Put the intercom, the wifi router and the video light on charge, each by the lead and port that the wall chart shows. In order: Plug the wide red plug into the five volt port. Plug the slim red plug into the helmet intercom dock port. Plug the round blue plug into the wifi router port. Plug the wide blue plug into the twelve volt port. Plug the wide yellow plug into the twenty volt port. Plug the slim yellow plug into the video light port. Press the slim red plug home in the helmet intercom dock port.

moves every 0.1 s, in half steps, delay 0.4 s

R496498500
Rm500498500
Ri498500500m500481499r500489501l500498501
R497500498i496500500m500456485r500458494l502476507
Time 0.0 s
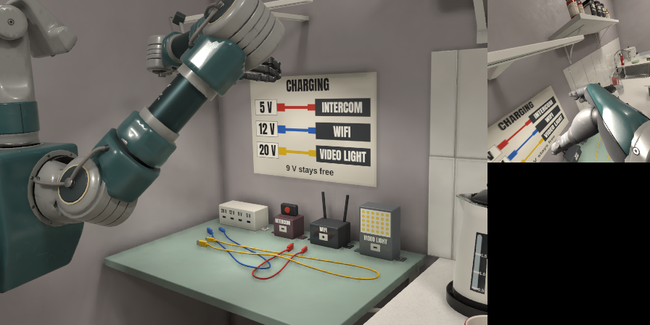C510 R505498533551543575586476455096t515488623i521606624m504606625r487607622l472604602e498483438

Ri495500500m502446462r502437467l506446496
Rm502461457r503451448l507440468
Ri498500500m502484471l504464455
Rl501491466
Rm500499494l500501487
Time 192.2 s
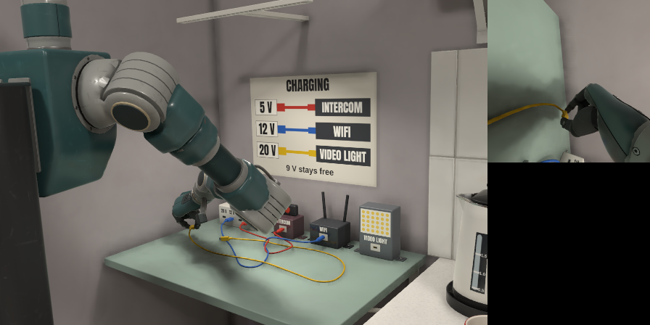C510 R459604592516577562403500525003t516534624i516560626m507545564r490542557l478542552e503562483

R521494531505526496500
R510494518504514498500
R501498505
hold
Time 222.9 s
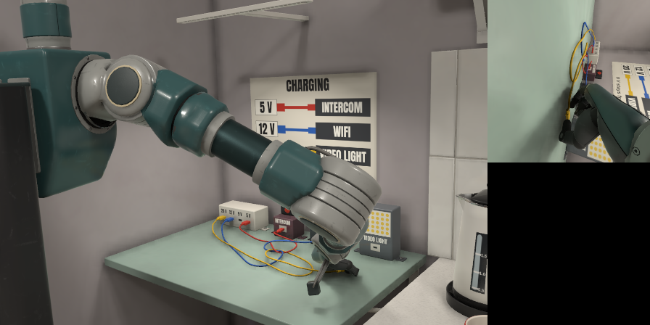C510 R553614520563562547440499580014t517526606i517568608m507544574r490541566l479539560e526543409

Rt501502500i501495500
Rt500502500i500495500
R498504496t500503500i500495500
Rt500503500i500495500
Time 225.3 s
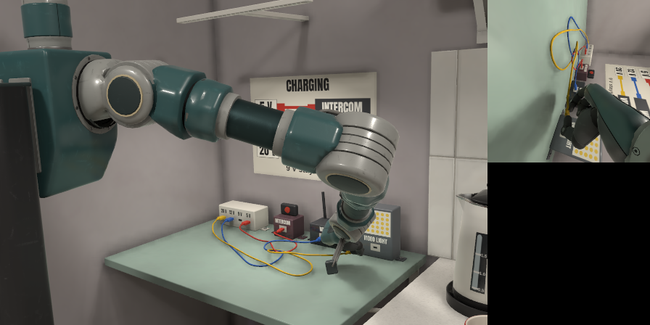C510 R560604525557562553432499574002t517534606i519557608m507544565r490542558l478541552e535529415

R515498511
hold
hold
hold
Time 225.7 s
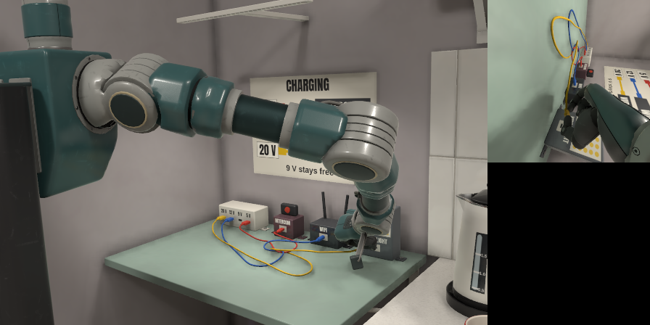C510 R568604529552562559425499566002t517534606i518557608m507544566r490542559l478541553e538526423

R501508503498500503500
R508518507493500508500t501505498i501495498
R508522510490500508500i501494498m500500499r500501498l500501499
R506518506491500507500m500500498l500501498
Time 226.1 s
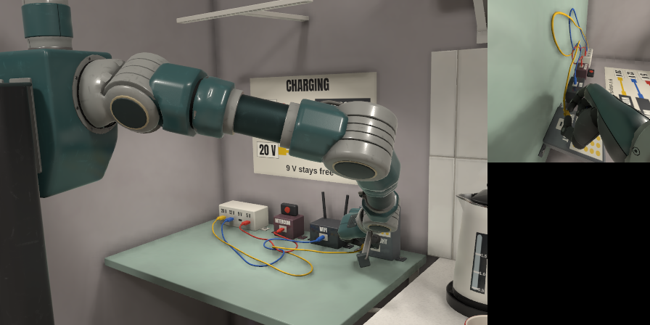C510 R569603530551562560424500565002t517534606i518557608m507544566r490542559l479540554e538526426

R501510503494500503500t500506497m500500497r500501498
Rr499501498
Rt501506497l500501499
hold
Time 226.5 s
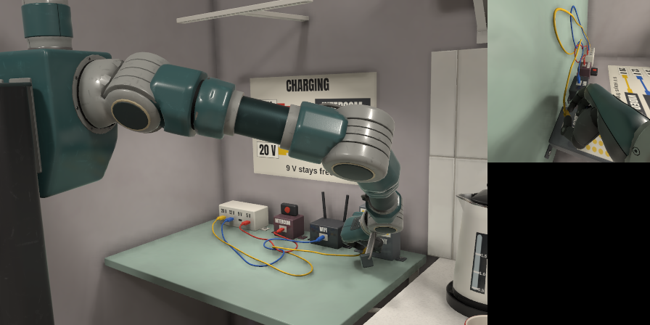C510 R571607532548567557424500565002t517534606i518557608m507544566r490542558l479541553e539527429

hold
R482496487502502501500
R469496475502504501500
R461498468503510499500
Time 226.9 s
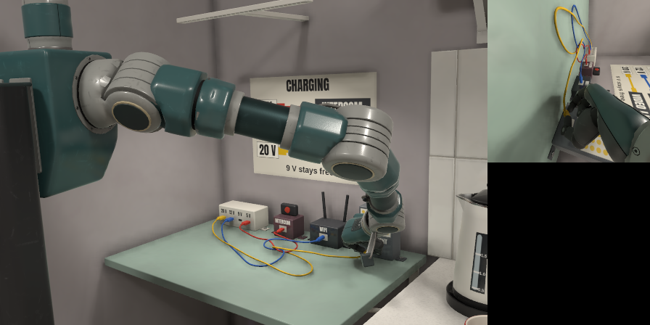C510 R571608532547569555424500565002t517534606i518557608m507544563r490543556l478542551e539527431

R463500472505518499500
R464502474504522500500
R466504475503520499500
R469508475503518499500
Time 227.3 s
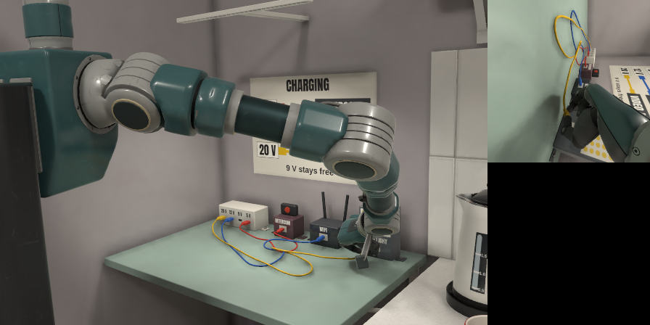C510 R568608529548569555425499566002t517534606i518557608m507544563r489543556l478542551e539526428

R470514473503518499500
R474516473503516499500
R483516478
R492514486
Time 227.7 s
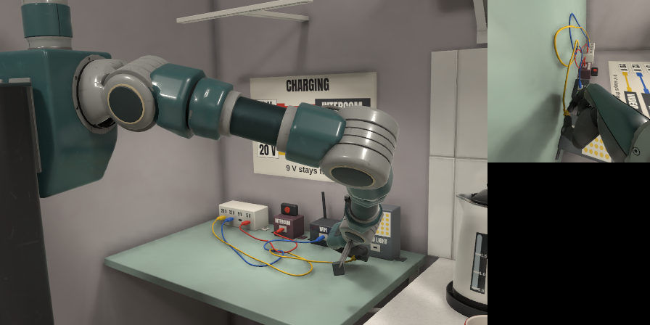C510 R561609524555567550434498576002t517534606i518557608m507544563r489543556l478542551e537527420

R496508495
R497502498
hold
hold
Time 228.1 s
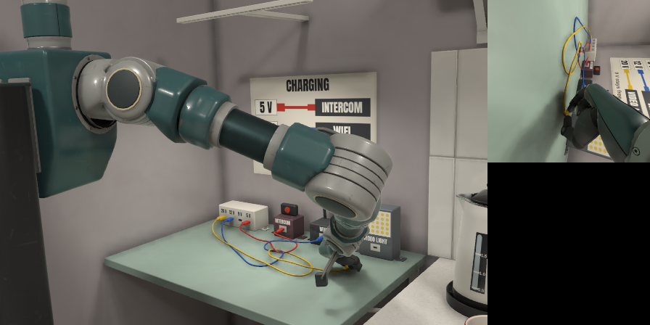C510 R557612520559566546441497580002t517534606i518557608m507544563r489543556l478542551e531536411

Rt500504498i500497498
Rt500501500i500499500
Rt500499500i500501500
Rt500498500i500502500
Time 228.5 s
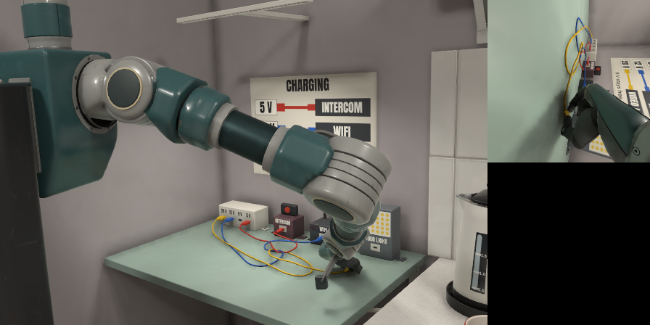C510 R557613520559566546441497580002t517534606i518557608m507544563r489543556l478542551e531537411

Rt501497501i500503500
Rt500497500i499503500
Rt500494501i499507500m500499505r500500503l500500502
Rt500497499i499506499m500499507r500498506l501498505
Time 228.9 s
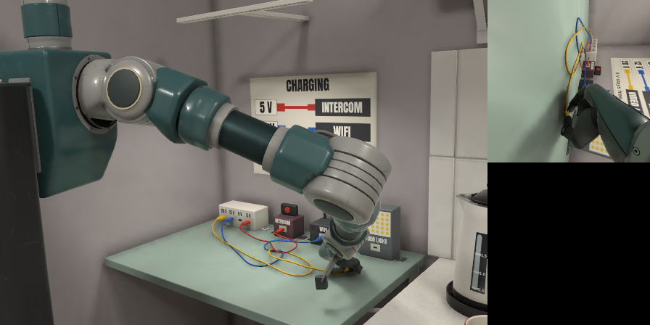C510 R557613520559566546441497580003t517533606i518557608m507544563r489543556l478542551e531537411

Rm500499507r500499503l501497504
Rm499500506r500498505l501498504
Rt500501500r500499504l500500503
Rr501498503
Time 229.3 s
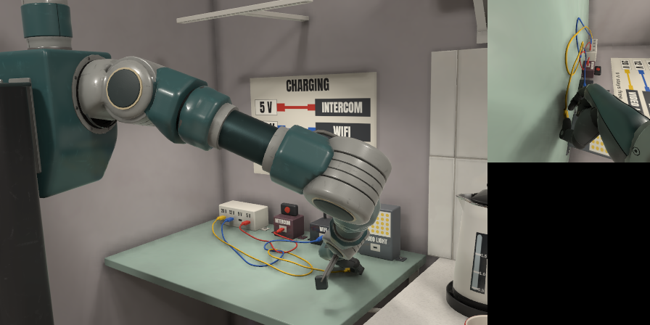C510 R557613519559566546441497580011t517528607i518563608m507544566r490543558l478542552e531537411

Rr500500502l500500502
Rm500500501r500500502
hold
hold
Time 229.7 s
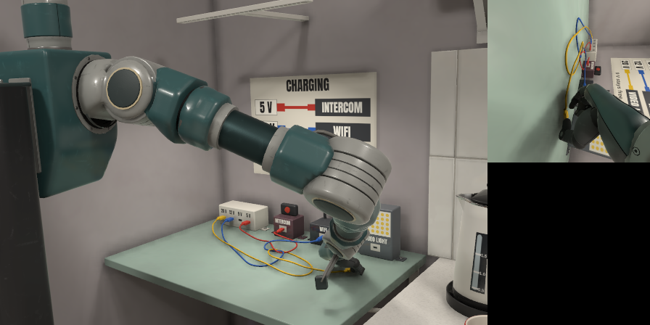C510 R557613520559566546441497580011t517528606i517566608m506543573r490540564l478540558e531537411

R498502499498504499500
R499508497498506499500
R498508499
R497506498500502500500
hold
R498504499
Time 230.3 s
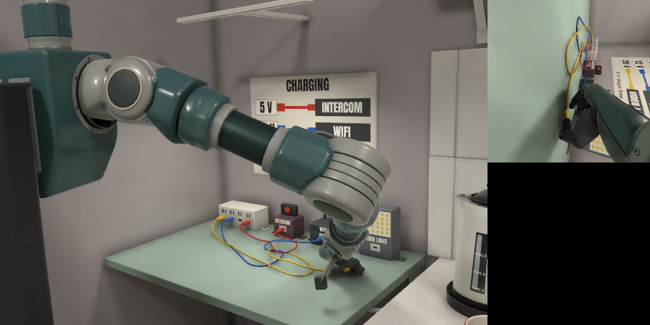C510 R557613519560566545442497581011t517528606i517566608m506543574r490540566l478539559e530537411

hold
Rt502499501
hold
Rt503499501i500499500
hold
Rt502504501i501495500
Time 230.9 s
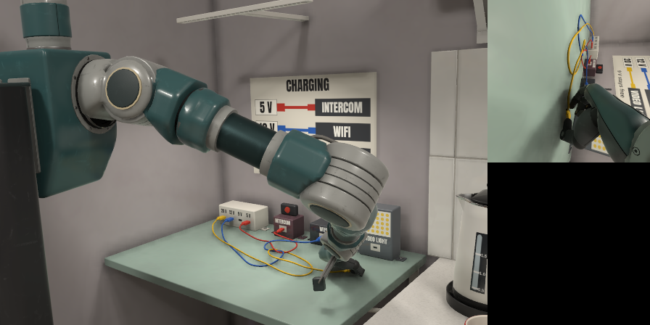C510 R557614519560566544443497582011t516529606i517566607m506543574r490540566l478539559e530539411

Rt501504501
R497504498i500495500
Rt501503500i500495500
hold
Rt501502500i500495500
Rt501502500i501495500
Rt501503500i501495500
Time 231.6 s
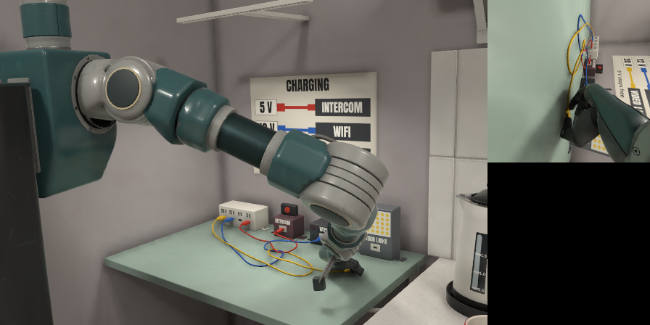C510 R557614519560566544443497582006t516532606i518562608m506543574r490540566l478539559e530539411

Rt501499500i501498499
Rt501501498i501496497m500501498r500500498l501500499
R500506496t501503498i501495497m500500497r500500497l501500497
Rm500500497r500500497
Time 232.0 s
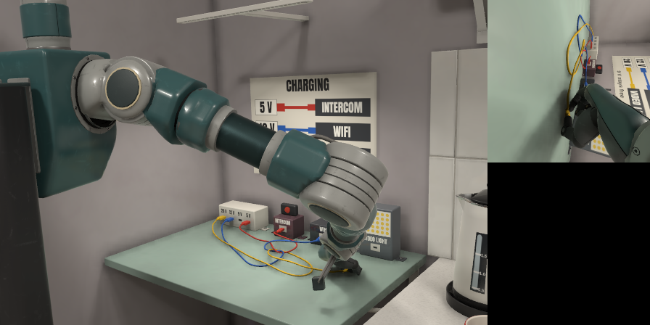C510 R557614520560566544443497582002t517534606i518559609m506543574r490540566l478539559e530539411

Rm500500497r500500497l501500497
Rm500500497r500500497
Rt501503499m500500497r500500497l500500498
hold
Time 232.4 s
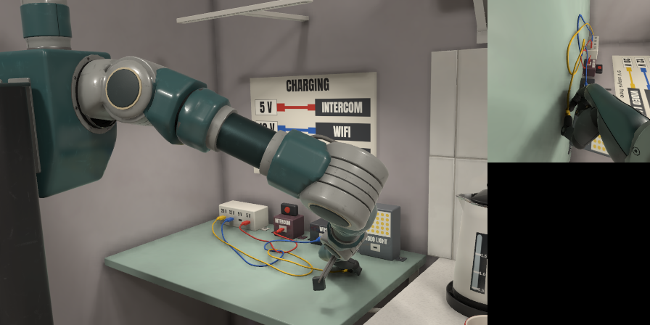C510 R557614520560566544443497582001t517534605i519558607m506543572r490540564l479539557e530539411

Rm500500497r500501497l500500498
hold
R498508496505500503500m500500497r500501498l500501498
R499510495511500509500
R499512495511500509500m500501498r500501498
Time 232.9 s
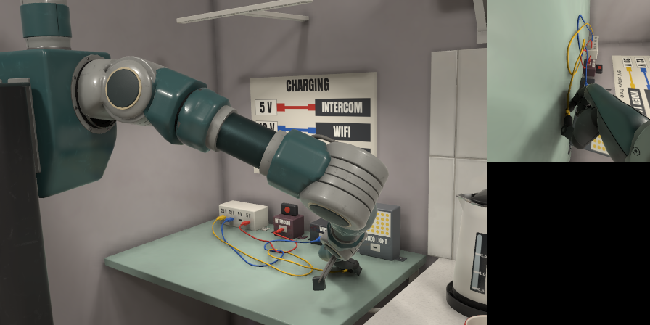C510 R557614520560566544443497582001t517535605i519558607m506543567r490540560l479540554e530539411

hold
R498510496500502500500m500501499r499501499l500501499
hold
hold
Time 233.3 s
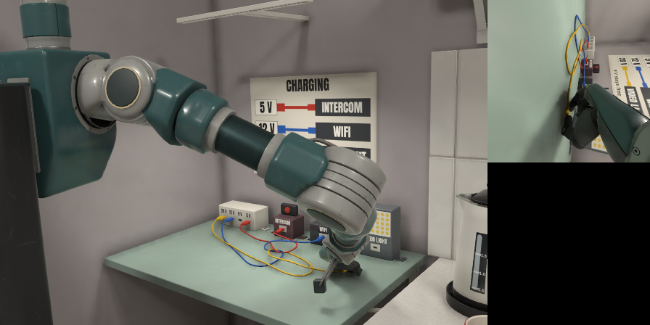C510 R557614520558566548443491582001t517535605i519558607m506544564r490541557l478540552e529540410

R498512496r500501499
hold
hold
Rt502507498i501491496m500500501r500500501l501500501
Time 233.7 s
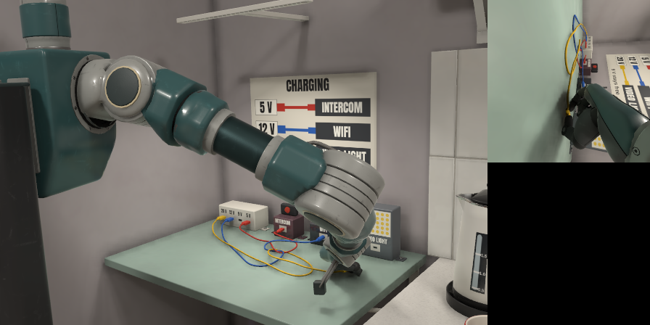C510 R557614520558566548444489582002t516535605i519559608m506545563r490542556l478542551e528541409

R498510496t503513494i502486492m500500502r500500502
R499508497t504517491i504483489m500500501r500500501
Ri503482489
Rm500500499r500501499l500500499
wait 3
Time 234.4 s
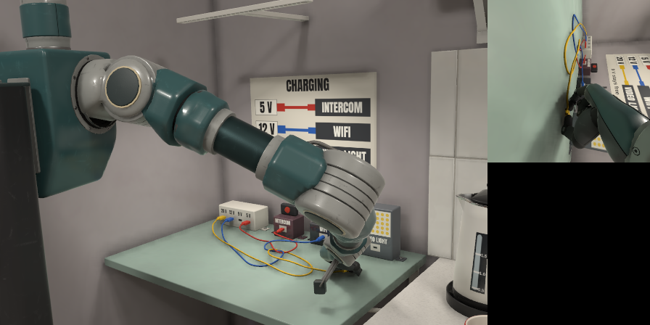C510 R557614520558566548444489582001t517535605i520558607m506545564r490542557l478542552e528541410

hold
hold
hold
hold
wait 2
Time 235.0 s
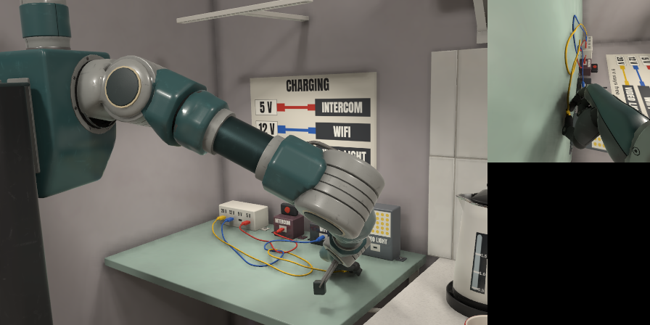C510 R557614520558566548444489582001t516535606i518558608m506545563r490543556l478542551e528541409

hold
hold
hold
hold
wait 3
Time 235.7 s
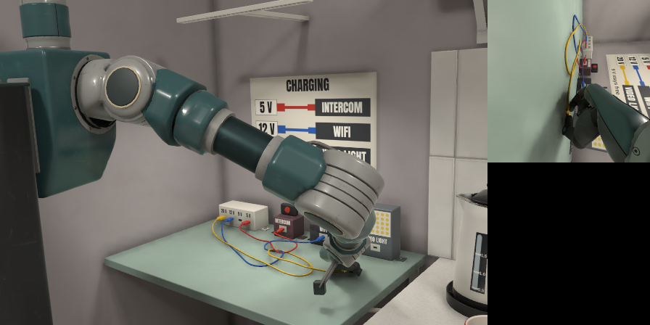C510 R557614520558566548444489582001t516535605i518558608m506545563r490543556l478542551e528541409

hold
hold
hold
hold
hold
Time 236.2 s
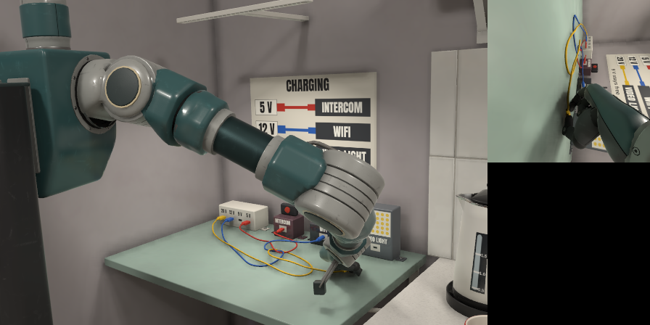C510 R557614520558566548444489582001t516535605i518558608m506545563r490543556l478542551e528541409

Rt506517490m500500499
hold
hold
hold
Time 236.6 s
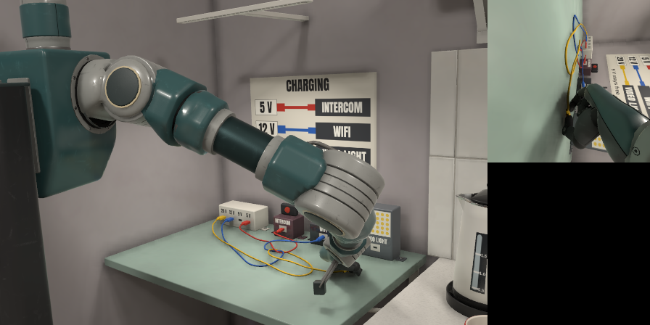C510 R557614520558566548444489582001t516535605i518558608m506545563r490543556l478542551e528541409

hold
R500486500500498500500
R503472502500496500500
R518468517500488500500t504516491i503486491r500500499
R529474529498480499500t502512493i502491495l500501499
R544474535499474497500t501509495i501493497m500501499e536456561
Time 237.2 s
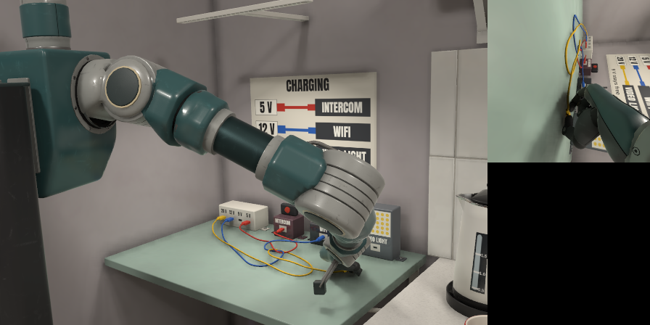C510 R557614520558566548444490582000t516536605i518557607m506545562r490543556l478542551e528541409

R546480532499474497500m500501500e523478555
R539486528498476499500t502508495i501494497e513496549
R531486523498480499500e508504542
R519492516498486499500l500499501
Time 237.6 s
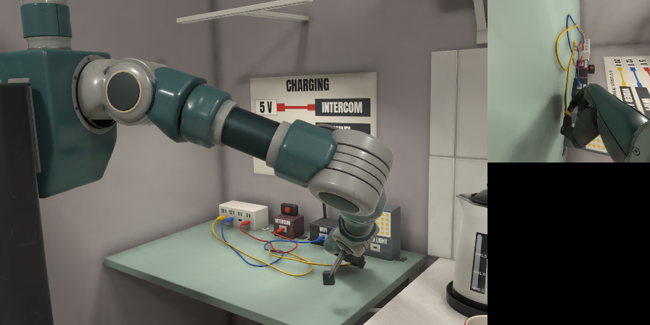C510 R560609523554566552438490578001t519535606i519556607m506545562r490543556l478542551e534533415

R508496507498494499500t500508496
hold
hold
hold
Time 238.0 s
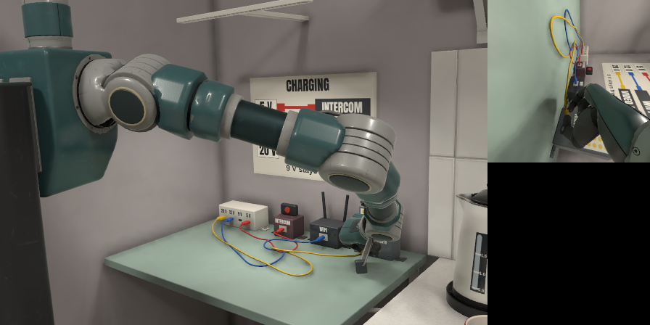C510 R569606529546566559426492567002t519535606i519556607m506546562r490543555l478542550e537530424

R497498501498502496500
R499498502494502494500
R498500503491504492500
R500500504490504489500
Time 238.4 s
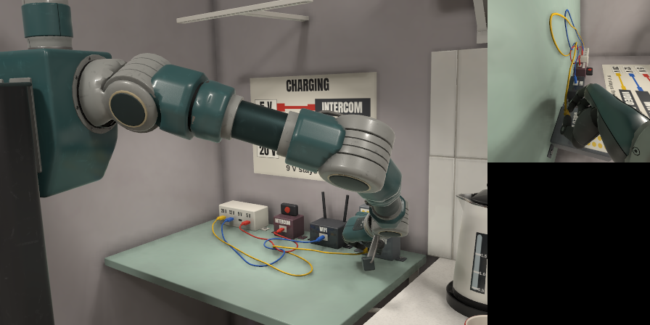C510 R570606530544567560424492565002t519535606i519556608m506546562r490543555l477542551e537530426

R499502506486506487500
R501500505486506487500
R500500507486506487500
R501500505489504487500
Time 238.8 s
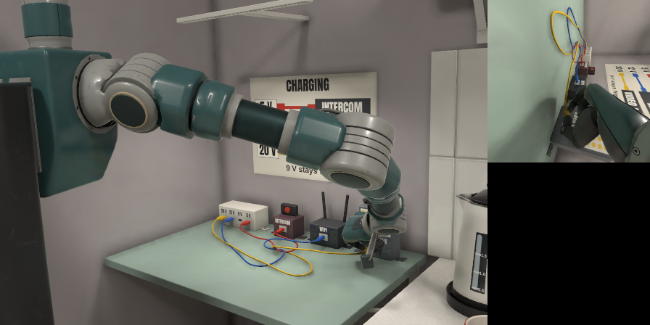C510 R571606530547567557425497566002t519535606i519557608m506546562r490543555l477542551e538529426

R500500507493502489500
R501500505493500491500
R500498504494500494500
R501498503496500495500
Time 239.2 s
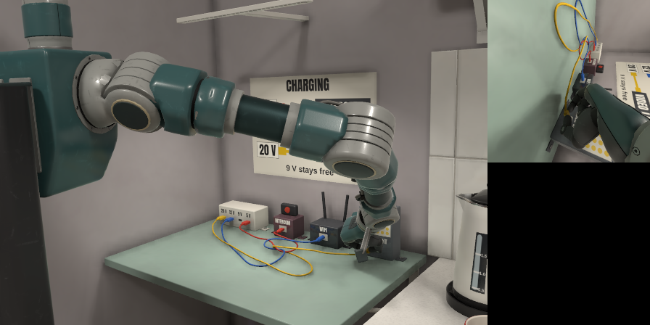C510 R572607531555568548428509569002t519535606i519557608m506546562r490543555l477542551e539525429

R497498501
hold
hold
hold
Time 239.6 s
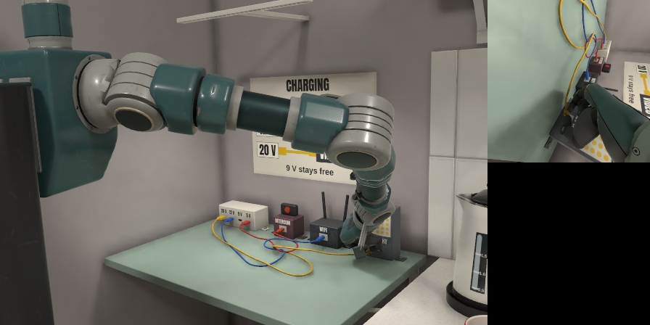C510 R573608532560566545430517569002t519535606i519557608m506546562r490543555l477542551e540523433

hold
hold
R496496500
R495496501
Rt500509495
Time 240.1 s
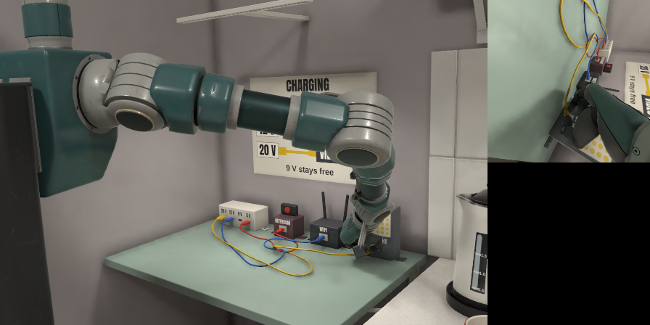C510 R573608532561566544430518569002t518534606i519557608m506546562r490543555l477542551e540522433

R496496500
hold
hold
hold
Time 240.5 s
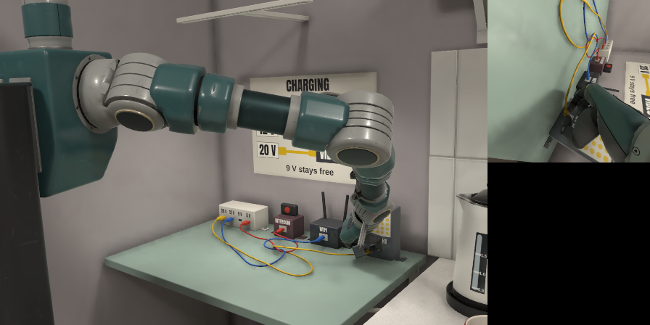C510 R573608532561566544430518569002t518534606i519557608m506546562r490543555l477542551e540522433

hold
hold
hold
R497498501
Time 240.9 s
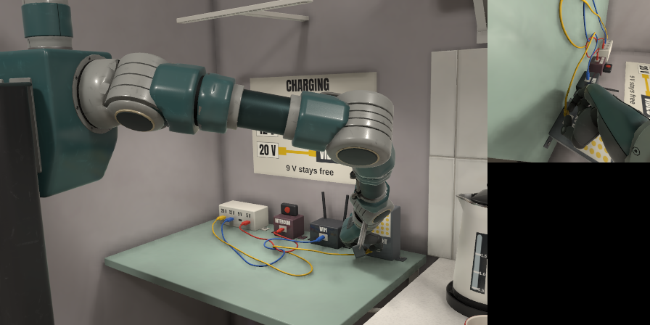C510 R573608532561566544430518569002t518535606i519557608m506546562r490543555l477542551e540522433

R499498502
R501498503
R501496503
R499496502
R500496504
hold
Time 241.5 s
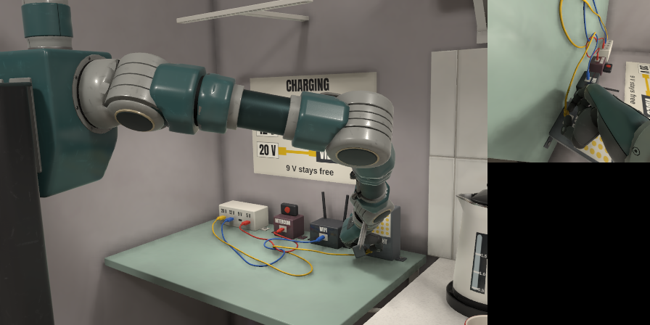C510 R573608532561566544430518569002t518535606i519557608m506546562r490543555l477542551e540522433

Rt501509495i501492496l501500500
Rt502511494i502490495
Rt502513492i503488493
Rt502515491i503487492
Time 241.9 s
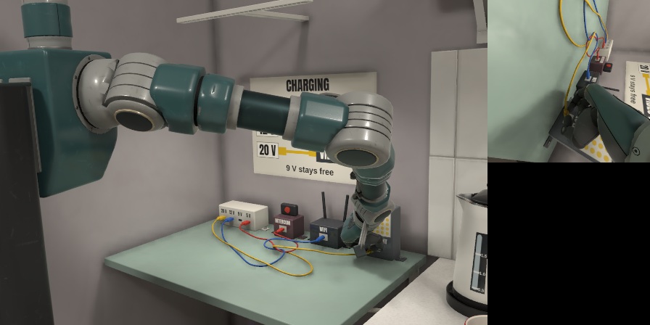C510 R574608532561566544430518569002t518535606i519557608m506546562r490543555l477542551e540523434

Rt501516491i500485490
Rt501514493i499486491
Rt502515492
Rt502516490i503484489
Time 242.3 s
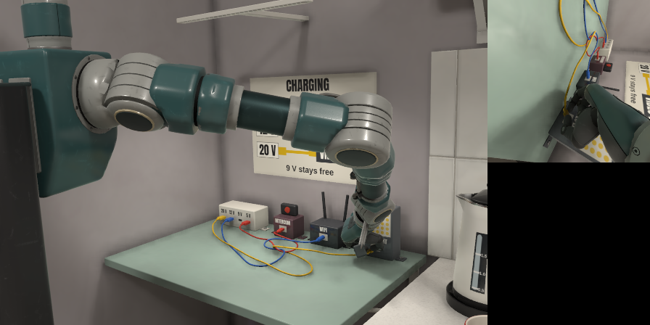C510 R574608533561566544430518569001t518535606i521557609m506546562r490543555l478542551e540523434

Rt502517489i503483488
hold
hold
hold
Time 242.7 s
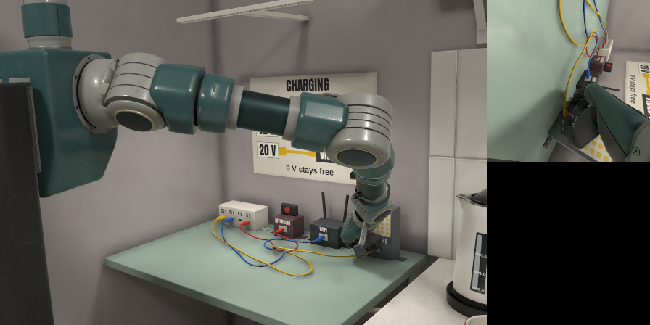C510 R574608533561566544430518569001t518535606i519558609m506546562r490543555l478542551e540523434

R501498498502496504500
R502498497507490509500
R504498498509488512500
R504498498510488511500
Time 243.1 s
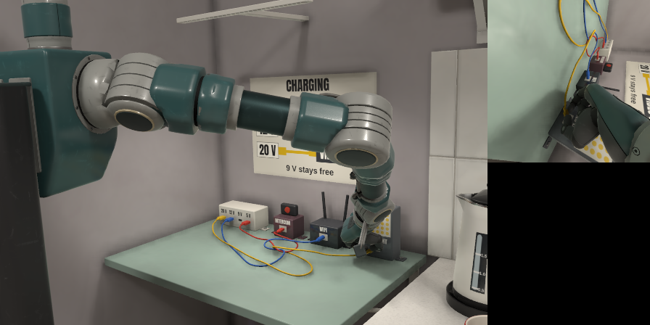C510 R574608533560566544430518569001t518535606i518558609m506546562r490543555l478542551e540523434

R504496500
R505498503503498502500
R506496506
R506498506
